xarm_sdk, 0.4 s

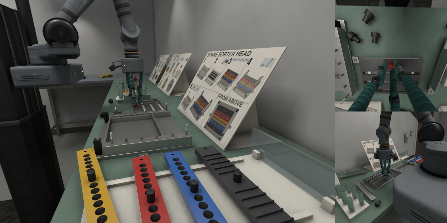R 408 -53 47, 0 0 -100, -69 73 0, 25. Base. Camera 370 -892 248, 22 93 -30, 97 -23 -2
arm.set_servo_cartesian([407.9, -52.7, 47.2, -179.9, 0.1, -136.5])
arm.set_gripper_position(164)
base.move(0.0, 0.0, 0.0)

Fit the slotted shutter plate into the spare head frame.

arm.set_servo_cartesian([408.1, -52.1, 33.3, -179.8, 0.3, -136.5])
